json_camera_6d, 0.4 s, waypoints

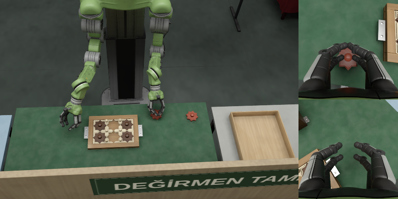R -456 148 1776, -34 88 33, -87 -43 24, 28, tips 18 -22 146, 18 22 146, -18 22 146, -18 -22 146. L 48 83 1931, 7 95 30, -98 12 -14, 0, tips 18 4 147, 18 -9 147, -18 -18 146, -18 18 146. Base. Camera 1674, 5 -57 -82
{"right": {"position": [-0.456, 0.148, 1.776], "rotation": [-0.355, 0.202, -0.913, -0.870, -0.429, 0.243], "gripper": 0.028, "thumb": [0.018, -0.022, 0.146], "index": [0.018, 0.022, 0.146], "middle": [-0.018, 0.022, 0.146], "ring": [-0.018, -0.022, 0.146]}, "left": {"position": [0.048, 0.083, 1.931], "rotation": [0.169, 0.286, -0.943, -0.983, 0.120, -0.140], "gripper": 0.000, "thumb": [0.018, 0.004, 0.147], "index": [0.018, -0.009, 0.147], "middle": [-0.018, -0.018, 0.146], "ring": [-0.018, 0.018, 0.146]}, "base": [0.000, 0.000, 0.000]}

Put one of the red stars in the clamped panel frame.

{"right": {"position": [-0.457, 0.148, 1.776], "rotation": [-0.355, 0.202, -0.913, -0.870, -0.429, 0.243], "gripper": 0.028, "thumb": [0.018, -0.022, 0.146], "index": [0.018, 0.022, 0.146], "middle": [-0.018, 0.022, 0.146], "ring": [-0.018, -0.022, 0.146]}, "left": {"position": [0.004, 0.071, 1.886], "rotation": [0.147, 0.289, -0.946, -0.988, 0.097, -0.124], "gripper": 0.000, "thumb": [0.018, 0.001, 0.145], "index": [0.018, -0.003, 0.144], "middle": [-0.018, -0.015, 0.145], "ring": [-0.018, 0.015, 0.145]}, "base": [0.000, 0.000, 0.000]}
